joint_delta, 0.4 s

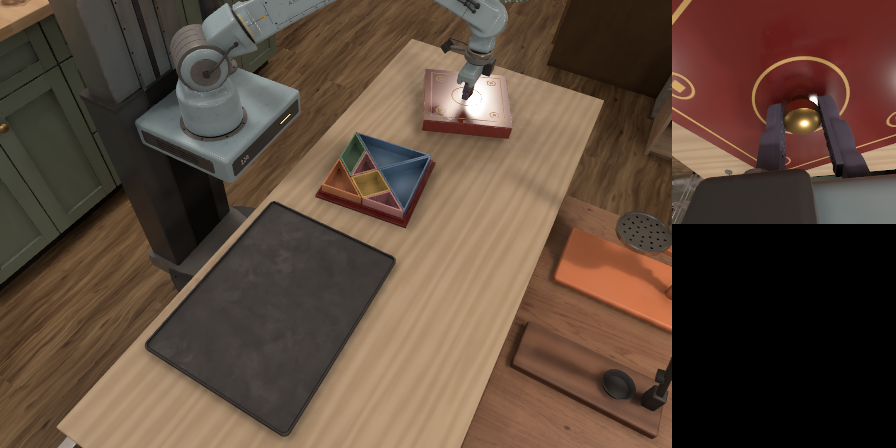R joints -51 62 -27 60 6 74 4, 579 423 73, 0 0 -100, 0 -100 0, 27. Torso joints 533. Base. Camera 815 -720 881, -30 55 -78, 87 50 1

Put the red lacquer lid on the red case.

R510380491694518417481474 B500500500
